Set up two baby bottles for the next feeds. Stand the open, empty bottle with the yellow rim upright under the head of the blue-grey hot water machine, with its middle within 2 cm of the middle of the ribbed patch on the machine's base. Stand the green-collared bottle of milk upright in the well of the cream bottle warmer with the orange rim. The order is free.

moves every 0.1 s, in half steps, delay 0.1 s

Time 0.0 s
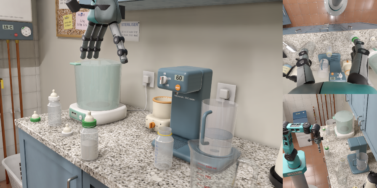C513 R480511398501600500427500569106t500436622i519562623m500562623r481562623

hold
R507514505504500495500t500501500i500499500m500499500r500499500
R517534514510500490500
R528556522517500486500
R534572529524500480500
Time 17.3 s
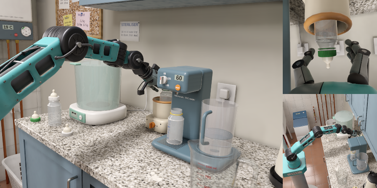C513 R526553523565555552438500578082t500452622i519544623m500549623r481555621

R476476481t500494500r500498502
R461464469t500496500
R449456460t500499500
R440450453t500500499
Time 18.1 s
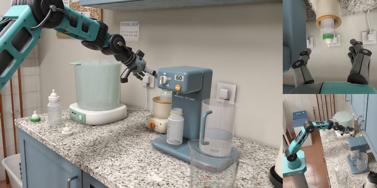C513 R509538508566554552437500578095t500444622i519554623m500554623r481554623

R472476477
R484486488
hold
hold
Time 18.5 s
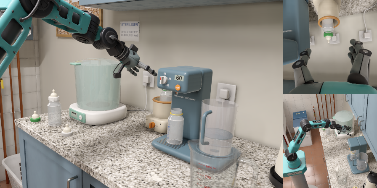C513 R504533504566555552438500578095t500445622i519554623m500554623r481554623

hold
hold
R500500500
hold
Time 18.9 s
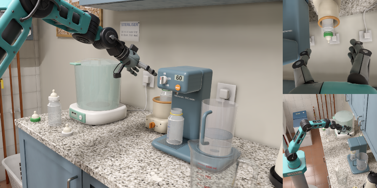C513 R504533504566555552438500578095t500445622i519554623m500554623r481554623

hold
hold
hold
hold
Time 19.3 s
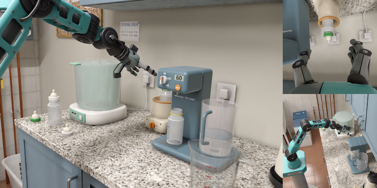C513 R504533504566555552438500578095t500445622i519554623m500554623r481554623

hold
hold
hold
hold
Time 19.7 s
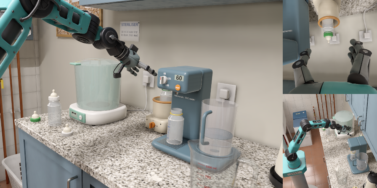C513 R504533504566555552438500578095t500445622i519554623m500554623r481554623

hold
hold
hold
hold
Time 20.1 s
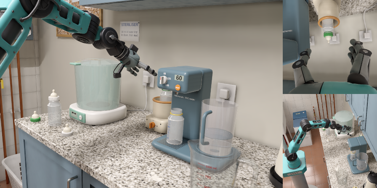C513 R504533504566555552438500578095t500445622i519554623m500554623r481554623

done
